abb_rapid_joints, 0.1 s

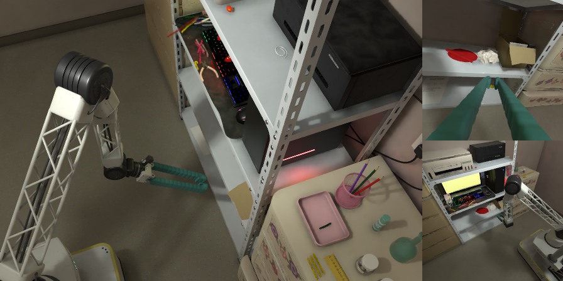R joints -43 48 138 -125 60 1, 788 291 482, 80 -21 -56, -21 -98 8, 15. Torso joints 169. Camera 521 -456 2138, 20 48 -85, 94 -35 2
MoveAbsJ [-43.4,48.2,138.2,-125.0,59.6,1.0], vmax, fine, tool0;
g_MoveTo 14.9;
Set_torso [168.9];

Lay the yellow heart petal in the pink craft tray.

MoveAbsJ [-41.0,42.2,140.5,-127.1,56.9,-0.7], vmax, fine, tool0;
g_MoveTo 14.1;
